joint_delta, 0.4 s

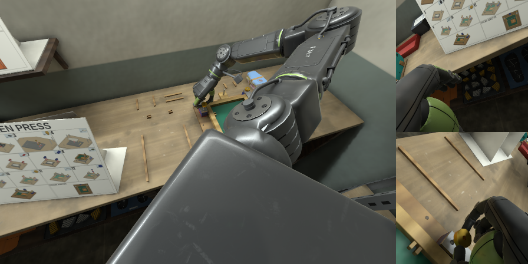R joints 52 103 -81 100 137 -53 -92, 287 -464 881, 0 0 -100, 43 90 0, 12, tips 17 28 106, 18 65 107, 6 45 62, -10 42 56, -22 41 51. L joints -15 52 36 132 74 -89 -5, 330 357 969, 0 -1 -100, -91 42 0, 96, tips 15 12 123, 21 -106 124, 4 -106 125, -13 -107 122, -28 -104 102. Torso joints 427. Base. Head -57 57. Camera 57 -59 1382, 29 -45 -84, -84 -54 0

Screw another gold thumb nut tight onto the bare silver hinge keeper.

R499495489496509511485488t500504498i500495498m500500500r500500500l501499501 B500500500 E500499
